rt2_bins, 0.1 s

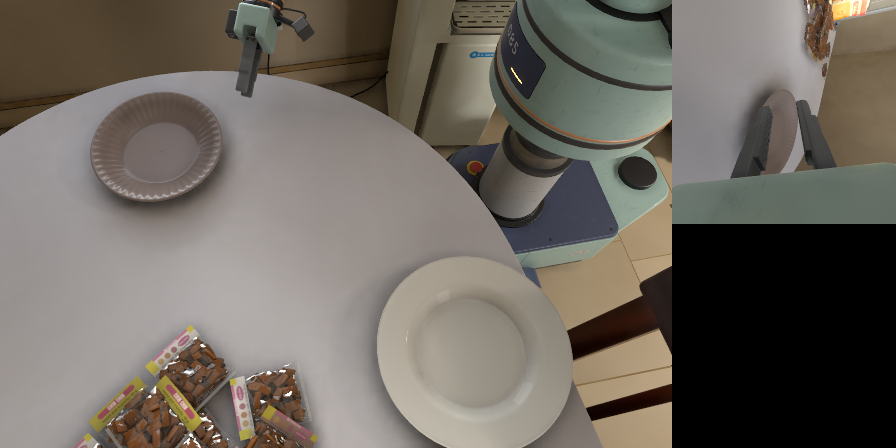R 636 42 92, 36 82 -44, 15 41 90, 26. Camera 612 598 785, -10 -41 -90, -98 19 2

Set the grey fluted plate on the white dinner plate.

0 139 112 126 131 129 115 171
